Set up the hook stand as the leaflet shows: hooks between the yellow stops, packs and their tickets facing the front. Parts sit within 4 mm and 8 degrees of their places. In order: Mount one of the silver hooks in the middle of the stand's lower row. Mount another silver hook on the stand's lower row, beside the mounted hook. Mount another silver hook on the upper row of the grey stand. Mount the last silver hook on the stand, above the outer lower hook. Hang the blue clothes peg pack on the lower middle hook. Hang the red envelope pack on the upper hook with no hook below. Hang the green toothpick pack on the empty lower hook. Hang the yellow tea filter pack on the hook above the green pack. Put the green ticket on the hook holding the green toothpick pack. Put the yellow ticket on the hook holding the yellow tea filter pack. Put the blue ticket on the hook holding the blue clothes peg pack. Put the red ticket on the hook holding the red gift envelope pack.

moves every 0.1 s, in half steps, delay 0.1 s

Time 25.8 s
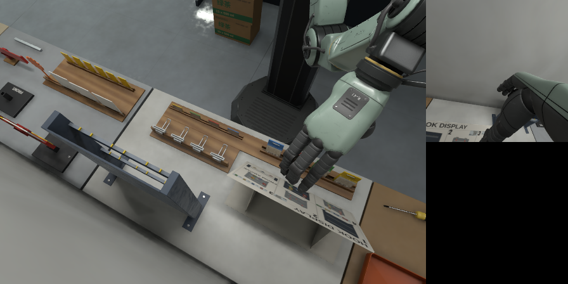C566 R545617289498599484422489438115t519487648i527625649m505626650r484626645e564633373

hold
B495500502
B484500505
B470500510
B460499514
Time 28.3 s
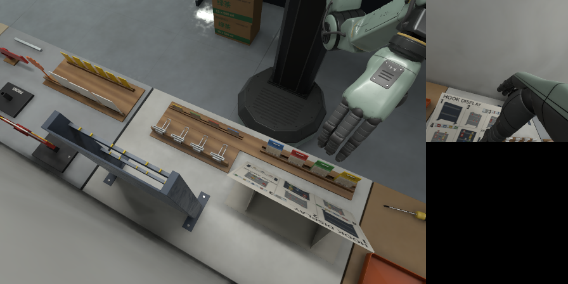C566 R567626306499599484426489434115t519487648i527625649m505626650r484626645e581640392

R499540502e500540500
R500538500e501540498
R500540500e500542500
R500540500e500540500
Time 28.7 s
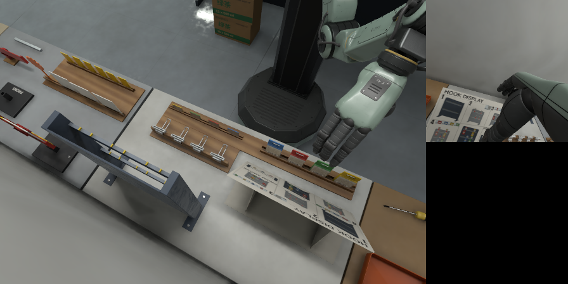C566 R567636307499599484426489434115t519487648i527625649m505626650r484626645e581649393

R500538500e500538500
R500538500e500538500
R500538500e500538500
R500538500e500538500
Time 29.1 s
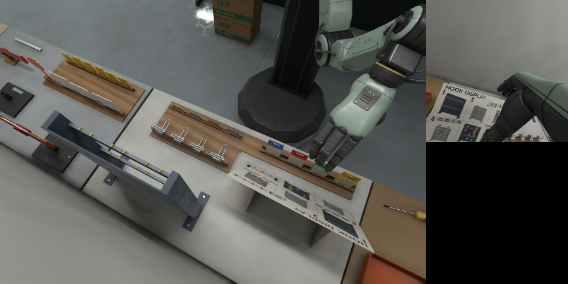C566 R567644307499599484426489434115t519487648i527625649m505626650r484626645e581658393

R500534500e499536497
R499524502e502532492
R499510502
R500502500
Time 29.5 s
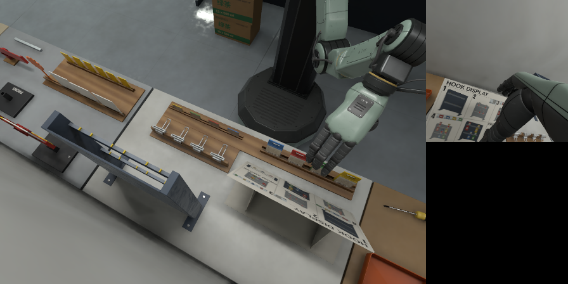C566 R567651307499599484426489434115t519487648i527625649m505626650r484626645e581666392

hold
hold
hold
hold
Ri499500500m500496500
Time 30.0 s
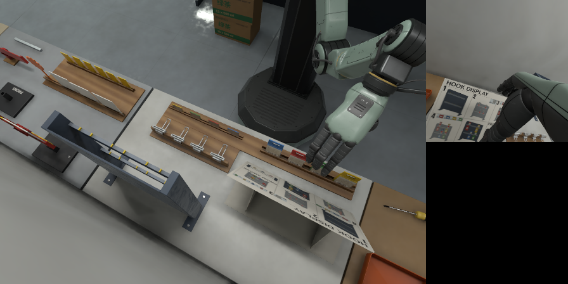C566 R567651307499599484426489434115t519487648i527625649m505626650r484626645e581666392

Ri497500500m500472496r500482501
Ri494500500m501440475r500449490
Ri494500499m502438453r502427457
Rm502460449r503444438
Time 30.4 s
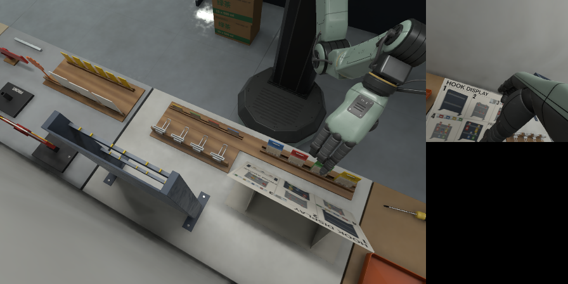C566 R567651307499599484426489434095t519487648i523625649m506579636r484589642e581666392

Rm502485469r503476447
Ri499504499m501496489r501497474
Rm501498493
Rt500501500i499499500
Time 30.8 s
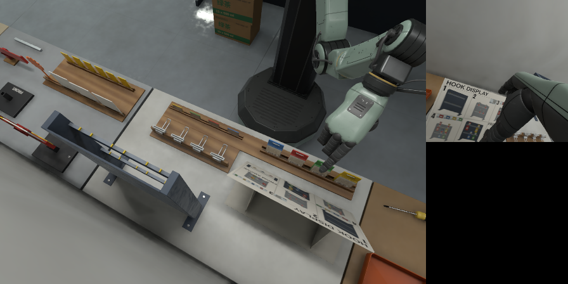C566 R567651307499599484426489434082t520487647i520624649m508553594r487549580e581666392

R492506503498504499500t500504501i500493501m500500496
R484512506496508498500t500507501i500490501
R469524514495516496500t500510501i500490500
R455536520494524495500t500511500i500490500
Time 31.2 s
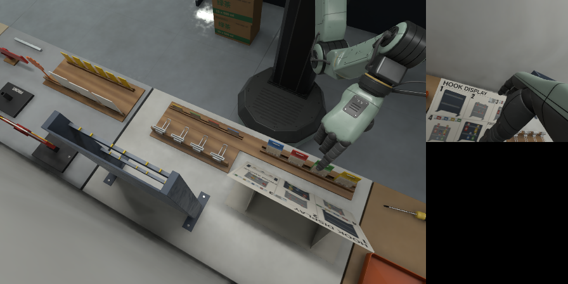C566 R563654308500598482421488440069t520494649i520613650m508553589r487549580e580669394

R444544524492530494500t500511500i500490500
R439550526490534493500t500510500i500490500
R436552527487534494500t500510500i500495500
R436552527487534494500t500505500i500495500
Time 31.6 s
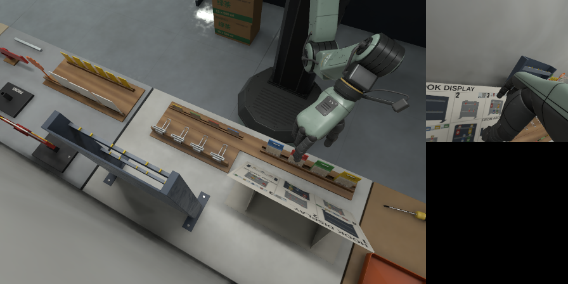C566 R552663313500597475410489458052t520506649i520602650m508553590r487549580e576674400

R436554527487536494500t500504500
R435554529487536496500t500504500
R435554529488534497500i500496500r500500499
R435554529488534497500t499500500i499500500
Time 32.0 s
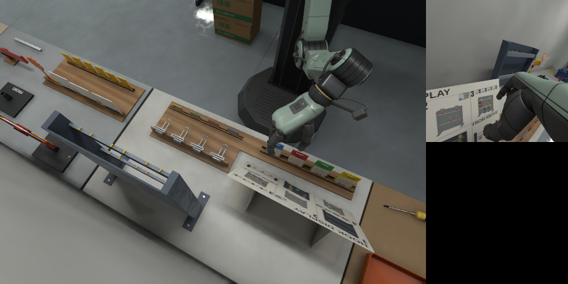C566 R536676319495594465401490488043t520513649i520598650m508553590r487549580e571683412

R435556529486534498500t500501500
R435558529485532499500t500501500i500501500
R433556530483532499500
R433556530483534499500
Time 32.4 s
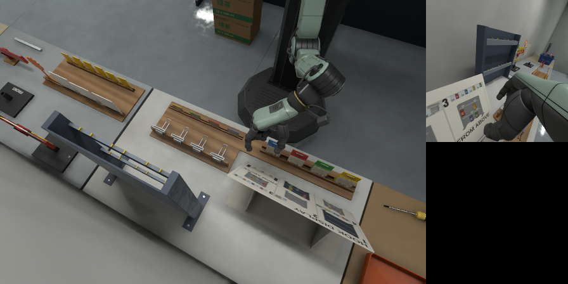C566 R523687325488590457401492511043t520513649i519598650m508553590r487549579e568687419

R433558530485534499500
R432560532484532501500
R429560533484530501500
R425560533484528501500
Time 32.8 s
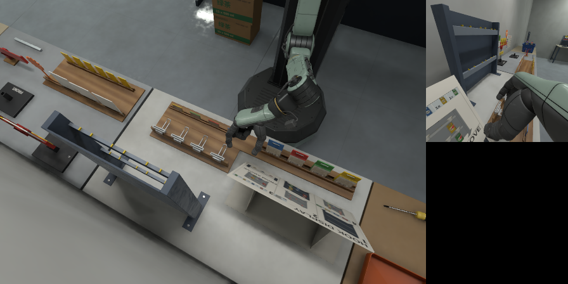C566 R505701332476583450408496538043t520514649i520598650m508553590r487549579e565692430

R423556532488520501500
R427548532495512502500
R444534524497506501500
R464520514
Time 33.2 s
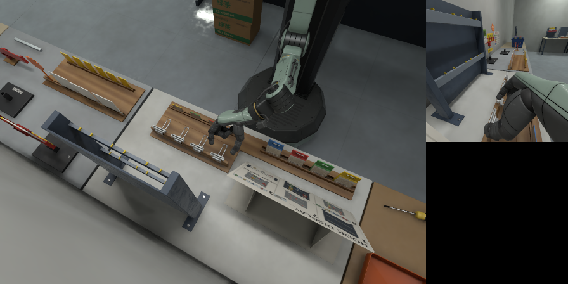C566 R490711338470580448412498548042t520514649i520598650m508553590r487549579e563693434

R483508507
R495502502
hold
hold
R504508502500502500500t500499500i500501500
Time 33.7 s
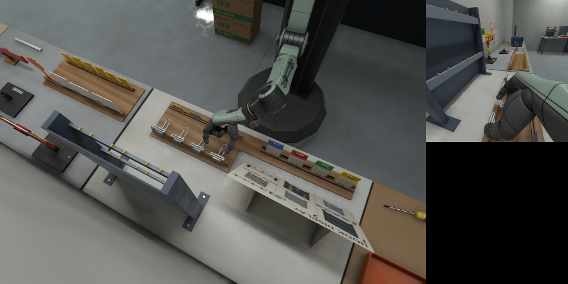C566 R487713340470580448412499548042t520514649i520598650m508553590r487549579e562693435

R505522503t500498500i500502500
R507538503
R506550501
R499552488i500501500
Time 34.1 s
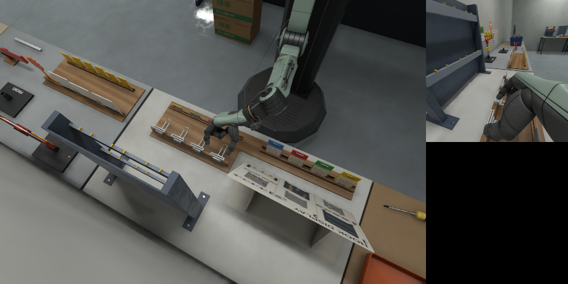C566 R488717340470580448413498549045t520512649i520600650m508553590r487549579e562694437

R491548478
R489534477
R492522485
R497508492
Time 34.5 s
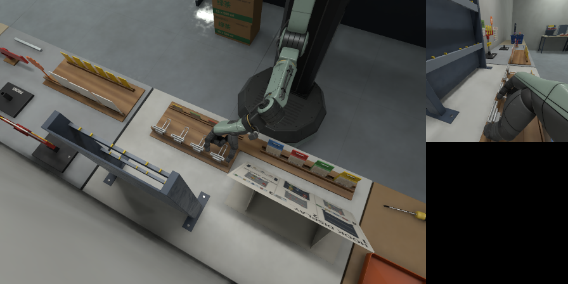C566 R486728336469580448413498549045t520512649i520600650m508553590r487549579e561693434

R498502499
R500500500
hold
Rt500502500i500498500
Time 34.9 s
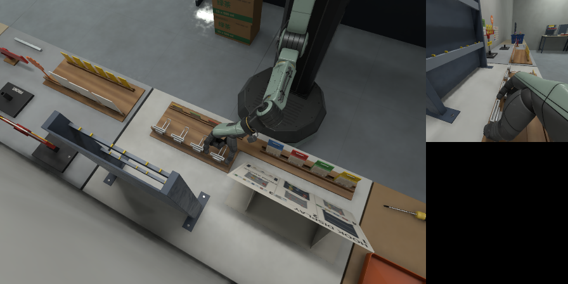C566 R486729335470580448413498549045t520512649i520600650m508553590r487549579e561693434

Rt500505500i500495500
Rt500505500
Rt500505500i500495500
Rt500504500i500495500
Rt500504500i500495500
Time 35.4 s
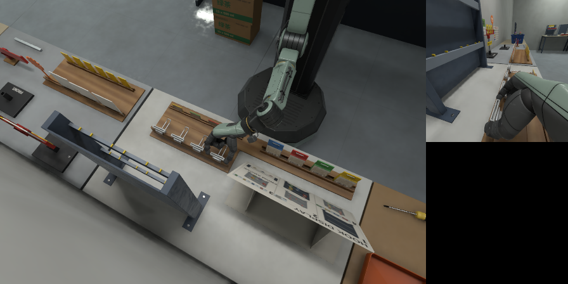C566 R486729335470580448413498549037t520517649i520595650m508553590r487549579e561693434

Rt500504500i500495500
hold
Rt500511499i501489499m500500497r500500497
Rt501518497i502483497m500499496
R500498500t501519497i502482497r500500496
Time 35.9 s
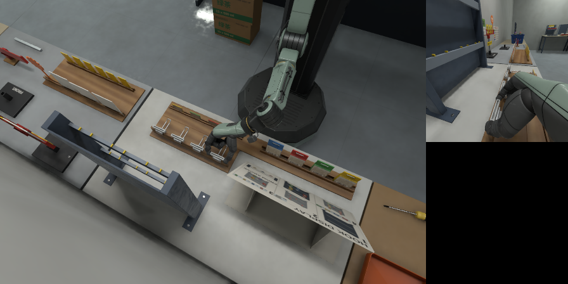C566 R486729335470580448413498549033t519519649i519591650m508552587r487549577e561693434

R500492500t502521496i503480496m500500496r500500497
R500482500m500500496r500500497
R500472500m500500496r500500497
R500466500i502480496m500500496r500501497
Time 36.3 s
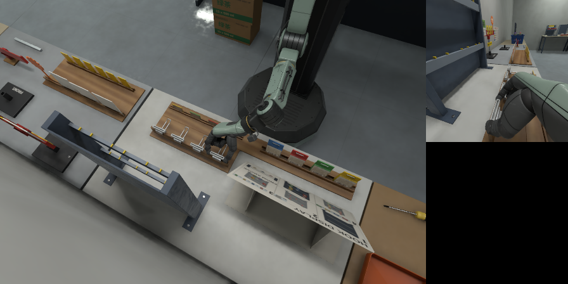C566 R486725335470580448413499549032t520520649i520591650m508552582r487549573e561693434

R500464500
R498464499m500500496r500501497
R489458499
R477452498t501520497m500501497r500501497
